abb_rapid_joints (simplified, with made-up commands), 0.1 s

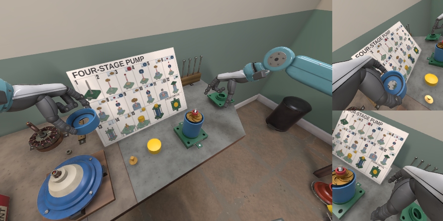R joints 86 70 -71 98 103 -57 3, 538 -301 141, -14 31 -94, 91 42 0, 60, tips 16 -4 125, 15 98 126, 6 44 74. L joints 101 67 -71 133 81 -68 63, 448 169 223, -7 -33 -94, -98 22 0, 46, tips 15 -6 124, 15 -88 125, 6 -44 63. Torso joints 227. Base. Camera 181 -16 482, 68 -14 -72, -20 -98 0
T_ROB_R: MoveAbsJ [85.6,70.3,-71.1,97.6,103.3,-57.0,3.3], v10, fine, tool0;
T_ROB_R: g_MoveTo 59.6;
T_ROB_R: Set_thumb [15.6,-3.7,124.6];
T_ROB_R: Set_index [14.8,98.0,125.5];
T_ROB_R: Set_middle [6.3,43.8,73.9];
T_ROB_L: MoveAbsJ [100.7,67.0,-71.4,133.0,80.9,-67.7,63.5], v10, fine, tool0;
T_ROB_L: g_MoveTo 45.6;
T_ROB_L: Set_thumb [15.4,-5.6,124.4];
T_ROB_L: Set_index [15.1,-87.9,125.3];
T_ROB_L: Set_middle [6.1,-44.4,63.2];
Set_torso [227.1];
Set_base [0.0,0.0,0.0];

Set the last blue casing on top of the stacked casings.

T_ROB_R: MoveAbsJ [85.7,70.3,-71.1,97.6,103.4,-57.0,3.2], v10, fine, tool0;
T_ROB_R: g_MoveTo 59.2;
T_ROB_R: Set_thumb [15.7,-3.6,124.7];
T_ROB_R: Set_index [14.7,98.1,126.0];
T_ROB_R: Set_middle [6.3,43.3,73.5];
T_ROB_L: MoveAbsJ [103.1,55.7,-74.3,132.2,74.8,-70.6,74.3], v500, fine, tool0;
T_ROB_L: g_MoveTo 30.4;
T_ROB_L: Set_thumb [16.1,-22.0,123.6];
T_ROB_L: Set_index [16.1,-72.1,124.6];
T_ROB_L: Set_middle [6.1,-43.9,63.8];
